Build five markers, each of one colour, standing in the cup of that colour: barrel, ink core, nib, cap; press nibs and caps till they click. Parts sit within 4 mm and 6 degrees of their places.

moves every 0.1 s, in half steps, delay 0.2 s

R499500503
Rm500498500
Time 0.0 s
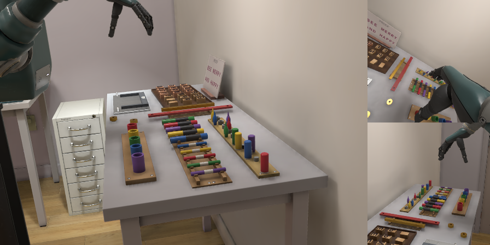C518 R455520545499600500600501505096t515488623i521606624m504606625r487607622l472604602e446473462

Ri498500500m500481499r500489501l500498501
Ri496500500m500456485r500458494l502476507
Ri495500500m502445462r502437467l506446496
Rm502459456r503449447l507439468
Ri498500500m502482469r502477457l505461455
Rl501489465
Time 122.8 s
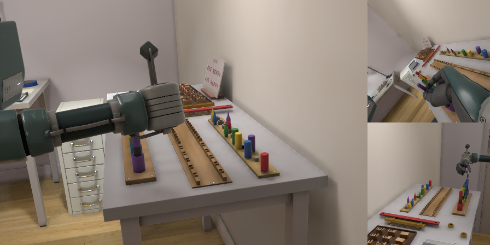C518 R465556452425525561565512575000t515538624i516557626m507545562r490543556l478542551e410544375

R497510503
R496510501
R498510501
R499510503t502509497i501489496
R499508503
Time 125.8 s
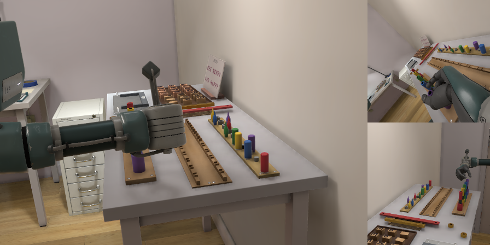C518 R466562451425525561565512575009t515530625i515564626m506543574r490540566l479539559e410546376

R539486542474502472500
R549494554474504471500
R554500565474504471500
R560504571474504471500
R565508578474504472500
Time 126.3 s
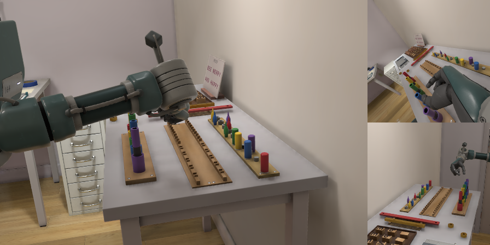C518 R478559460435553554569512571009t515530625i515564626m506543574r490540566l479539559e421542382

R568510581474504472500
R569514583474504471500e564480562
R569516585474504471500e561476567
R567518586474504472500e559476573
R567520584474504472500
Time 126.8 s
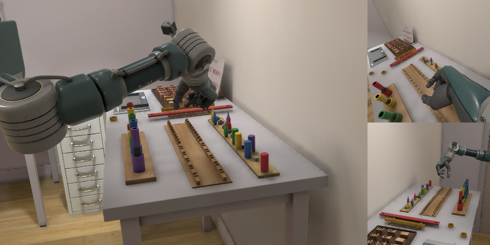C518 R495563479451577541573511567009t515530625i515564626m506543574r490540566l479539559e435539394

R564522582474506471500
R561522579473504469500
R555524573474504471500
R546524565474504471500
R536524554474504472500
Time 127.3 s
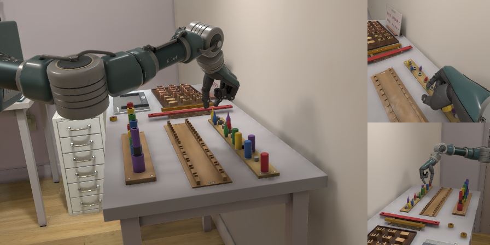C518 R515569502477595519578506563009t515530625i515564626m506543574r490540566l479539559e451532420

R528522541478504476500
R519520527484504482500
R509514516493502490500
R502508508496500495500
hold
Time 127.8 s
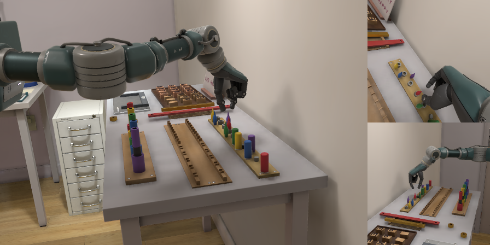C518 R525575512498600501580501559009t515530625i515564626m506543574r490540566l479539559e455530432

hold
hold
R496510501
R494522502500502500500
R494536502e497512499
R496542501
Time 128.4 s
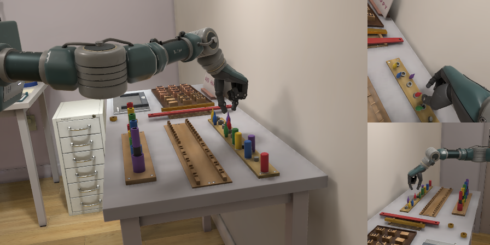C518 R525578513499600500580501559009t515530625i515564626m506543574r490540566l479539559e454531432

R498538501
R498528501
R496514501
hold
hold
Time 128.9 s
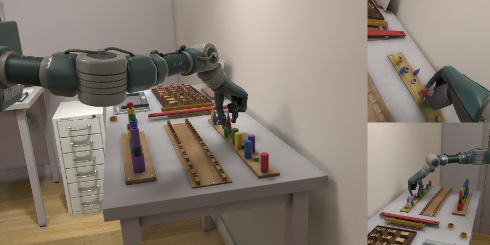C518 R525587513499600500581501559009t515530625i515564626m506543574r490540566l479539559e454535432

Rt500503500i501496500
Rt500506500i501494500
Ri501494500
Rt500505500i501494500
Rt500501499i500497499
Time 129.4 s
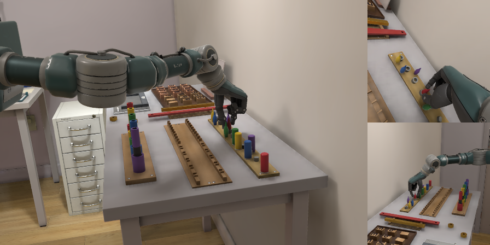C518 R524587513499600500581501559002t515534625i516559626m506543574r490540566l479539559e454535432

Rt500506498i500493497m500500499r500500499l500501499
Rt500510497i501489496m500500497r500500497l501500497
Rt501511497
R499496503m500500497r500500497l501500497
R498484501m500500497r500500497l501500497
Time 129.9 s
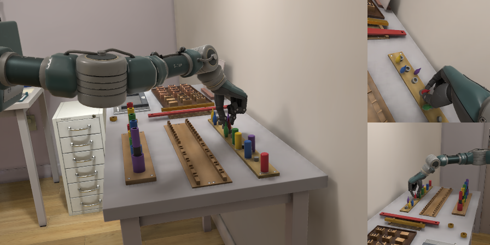C518 R524587513499600500581501559000t515535624i516557625m506543572r490540564l479539558e454535432

R494468502m500500497
R473450502m500500497r500500497l500500498
R451440505
R428440506m500500497r500501497l500501498e495466466
R414446507
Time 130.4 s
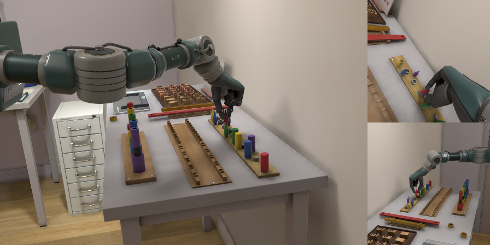C518 R519577513499600500581501559000t515535624i516557626m506544568r490540560l479539554e454530429

R405454505
R403458506m500500497r500501498l500501499
R402462508
R401464506
R399466507m500501499r499502499l500501499e494478481
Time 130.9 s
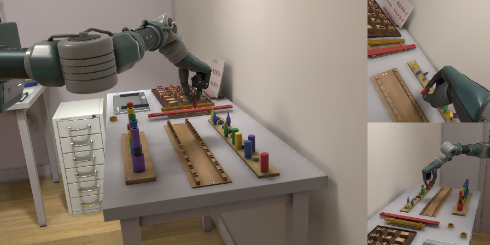C518 R495565514500600500581500559000t515535624i516557626m507544564r490541557l479541552e451524419

R399470505e494474487
R399474505
R398480503
R402482502501500502500
R408492500
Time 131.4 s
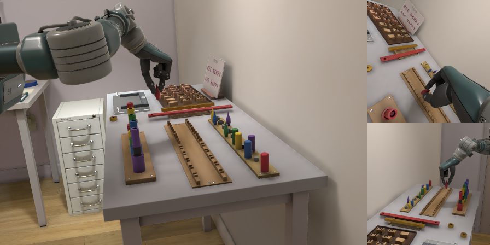C518 R469557514500600500581500559001t515535624i516557626m507545563r490543556l478542551e450518416

R430500499
R456506499
R479506500
R492502501
hold
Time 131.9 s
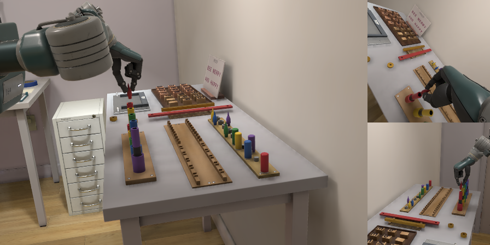C518 R453557513499600500581500558001t515535624i516557626m507545563r490543556l478542551e450518417

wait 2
R499502503498500501500
R499506503496500501500
R499508503t502511497
R499510503497500499500
R498512501
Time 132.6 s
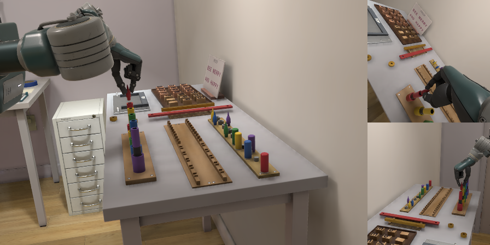C518 R453558513498600499581502559001t515535624i516557626m507545563r490543556l478542551e451518418

R498512501
R499510503
R499510503
R499510503
R498510501
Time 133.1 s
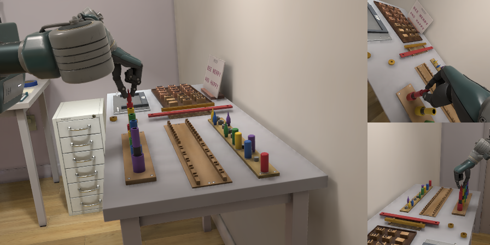C518 R453561513499600498581502559001t515535624i516557626m507545563r490543556l478542551e451519418

R496510501
R497512503
hold
R498510501
hold
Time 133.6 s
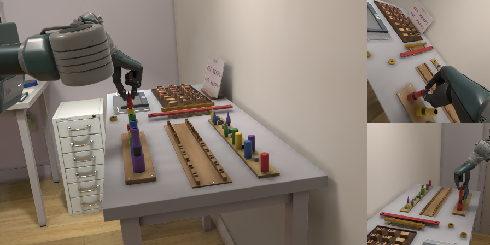C518 R453563513499600498581502559001t515535624i516557626m507545563r490543556l478542551e451520418

hold
R498506501t502508498i501493498
R498500501t501503499i501498499
R498498501t500499500i500501500
R497494503t500499500i500501500
R497482503t500498500i500502500
R499468504t500498500i499502500
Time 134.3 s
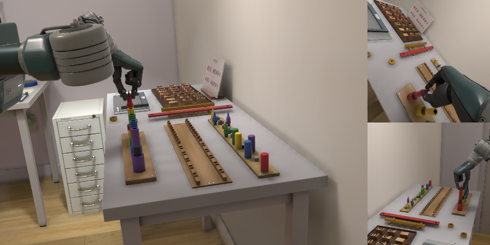C518 R454562513499600498581502559003t515534625i516559626m507545563r490543556l478542551e451520418

R516452510t500495500i499505500m500499503r500498502l500499502
R535446518t500497500m500498504r500499504l500499503
R560468529t500498500m500499507r501497505l501497504
R580496540m500500504r500499506l501499505e510502524
R590518545502500499500m500500503r500500504e511510534
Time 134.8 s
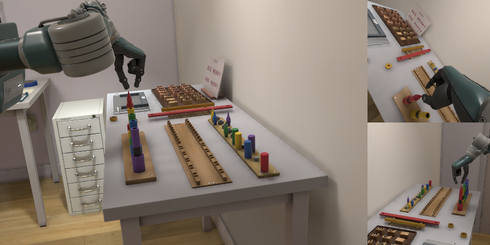C518 R457553515499600498581502559008t515530625i515563626m507544565r490541558l478541552e451515420

R590526545502500499500m500500502r500501503l500500503
R587532542r500500502
R585534542m500500502r500500502l500500502
R585538542m500500502
R585540542501500497500m499500502r500500501
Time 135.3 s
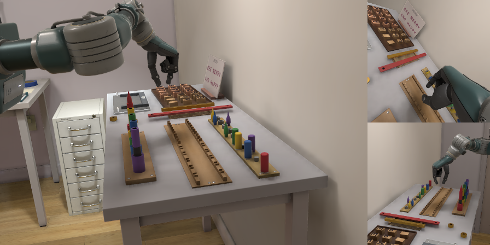C518 R483558527498600498581503559009t515530625i515564626m507543571r490541564l478539558e455520432

R584546540m499500502
R582548539e504526560
R575548537e501524561
R565546534m500501501e500524559
R546542525501500497500e498522545
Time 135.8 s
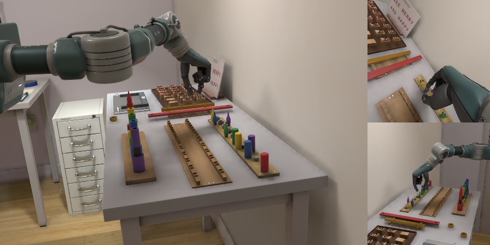C518 R506569538498600499581502559009t515530625i515564626m506543573r490541566l478539559e456526448

R528532514
R511512507
R501506502
hold
hold
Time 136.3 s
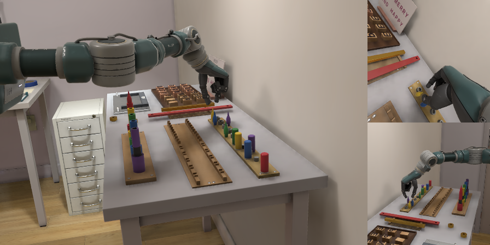C518 R515577542498600499581502559009t515530625i515564626m506544574r490541566l478539559e456529455

R498508501502500499500
R498520501
R498534501
R498540501
R498536501
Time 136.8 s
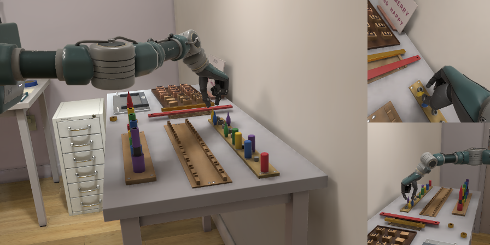C518 R515580542499600500581501559009t515530625i515564626m506544574r490541566l478539559e456531454

R498526501499500498500
hold
hold
R498498501
Rt500506500i501494500
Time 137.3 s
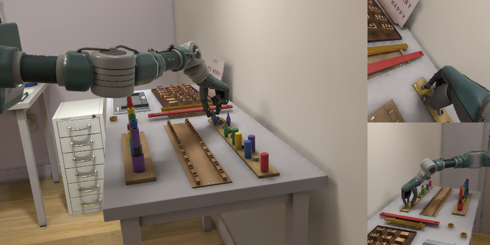C518 R515587542499600500581500559009t515530625i515564626m506544574r490541566l478539559e455535454

R498500501
Rt500506500i500493500
Rt500505500i500493500
Rt500504498i500495498
Rt501508497i502492496m500500497r500500498l501500498
Rt501511496i502490495r500500497
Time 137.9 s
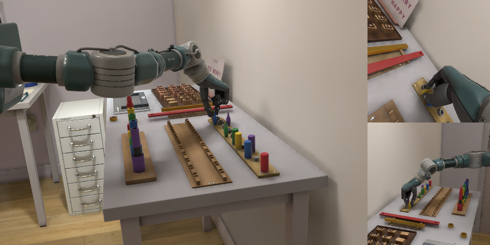C518 R515587542500600500581500559001t515535625i516558627m506544574r490541566l478539559e455535454

Rm500500497l501500497
R496490501t501511497m500500497r500500497
R498474501m500500497r500500497l501500498
R487456492m500500497l500500498
R465444477m500500497r500500497l500500498e504470459
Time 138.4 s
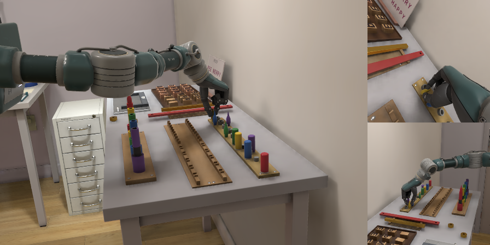C518 R515587542499600500581500559000t515535624i516557625m506544571r490540562l479540556e455535454

R445438461e502466434
R431442449m500500497r500501497l500501498e501468424
R421452443
R418454442m500500497l500501498
R419454444m500500497r499501498
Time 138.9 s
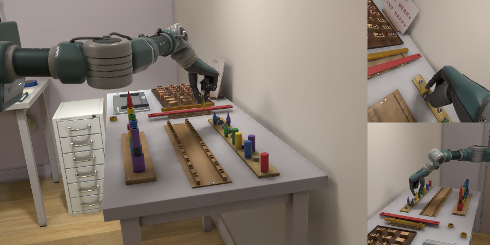C518 R503572533500600500581500559000t515536624i516557625m506544566r490541558l479540553e456527437

R417460443
R416462441m500501499r500501499l500501499
R416464441e477476436
R416468441e474476439
R414472441e471482436
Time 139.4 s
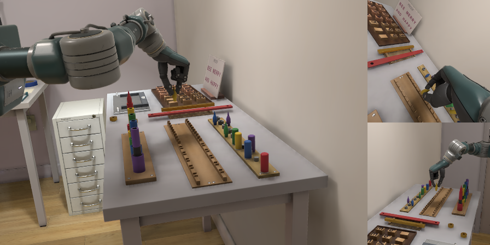C518 R482561517500600500581500559000t515536624i516557625m506545563r490542556l478541551e451521418

R416482441497498503500e470490438
R418488442e467488443
R433502454e472502452
R455514472e481510468
R477518488
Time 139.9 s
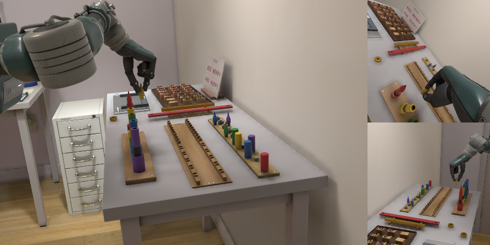C518 R460555501500600499581500559001t515536624i516557625m506545563r490542556l478542551e443518402

hold
R496502501
hold
hold
R499502503
R499506503499500498500
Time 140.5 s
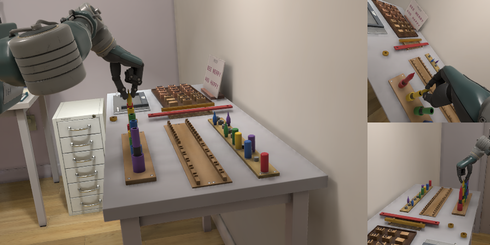C518 R456558498499600499580501559001t515536624i516557625m506545563r490542556l478542551e442519401

R499508503
R498510501
R498510501
R498510501
R499512503
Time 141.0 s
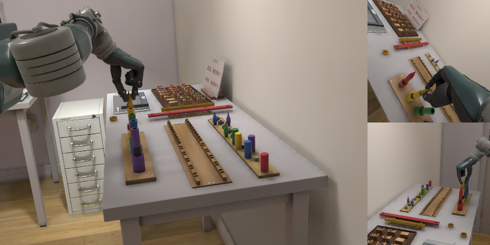C518 R456560498500600499580501559001t515536624i516557625m506545563r490542556l478542551e442520401

R499512503
R497510503
R496510501
R498510501
R498510501500502500500
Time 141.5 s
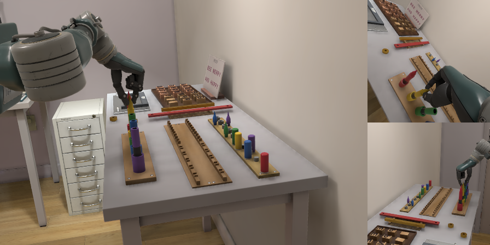C518 R456563498500600499580501559001t515536624i516557625m506545563r490542556l478542551e442522400

hold
R498508501500500500500t502511497i501490497r499501500
hold
hold
R496504501t502506498i501494498
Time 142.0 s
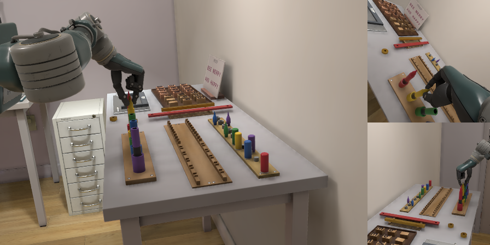C518 R456563498501600500581500559001t514536624i516558625m506545563r490543556l478542551e442523400

R496500501t500501500i500499500
R496496501t500499500i500501500
R499492503t500498500i500501500
R499478503t500498500i500502500
R503462501t500497500i500503500
R525450505t500496500i499504500m500500503r500500502l500499501
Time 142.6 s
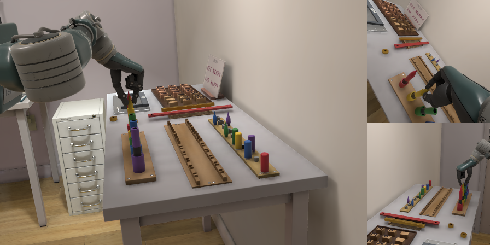C518 R456561498500600499581500559003t514534624i516559626m506545563r490543556l478542551e442521400

R552452506m500498507r501497504l501498505
R581476510t501498500m500497506r500499505l500499504e506488511
R600506510i500501500m500499506r500499503l501498504
R608526510m500501504r500498504l501498503
R606534510m500501504r500498504l501499503
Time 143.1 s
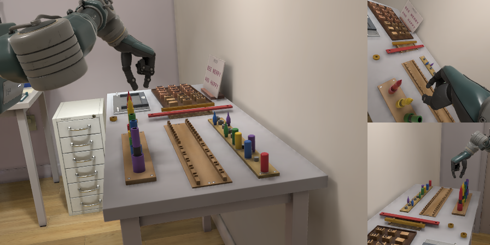C518 R470553499500600499581501559008t515530624i515563626m506543569r490541561l478540555e443518403

R604540511
R602544511
R602548509500502500500m500500501r500501501l500500501e518526536
R600552510r500501501l500500501e520522544
R593556510e519524546
